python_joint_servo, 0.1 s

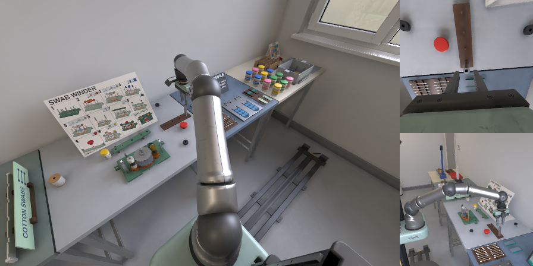R joints 36 56 19 51 -16 75 -111, 648 -325 118, 0 0 -100, 100 0 0, 33. Torso joints 444. Base. Camera -6 99 675, 53 -43 -73, -64 -77 0
arm.servo_j([0.631, 0.975, 0.334, 0.890, -0.285, 1.311, -1.932])
arm.gripper.move(0.033)
torso.move(0.444)
base.move(0.000, 0.000, 0.000)

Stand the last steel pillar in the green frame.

arm.servo_j([0.630, 0.992, 0.330, 0.905, -0.288, 1.278, -1.928])
arm.gripper.move(0.032)
